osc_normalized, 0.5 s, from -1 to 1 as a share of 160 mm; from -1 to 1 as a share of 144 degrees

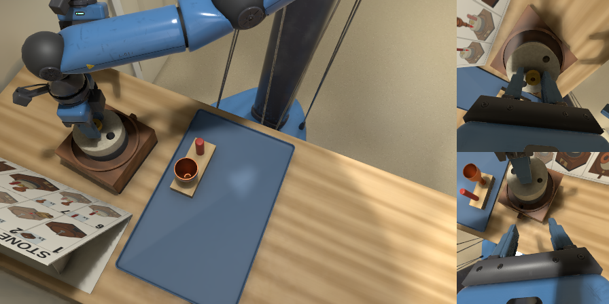R 448 -273 185, 43 36 -83, 64 -77 0, 60. L 561 -180 154, 0 0 -100, -81 -58 0, 36. Base. Camera 703 234 805, -36 -19 -91, -56 82 5

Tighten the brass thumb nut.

[0.000, 0.000, 0.000, 0.000, 0.000, 0.000, -0.28, 0.000, 0.003, 0.000, 0.000, 0.000, 0.006, 0.62, 0.000, 0.000, 0.000]
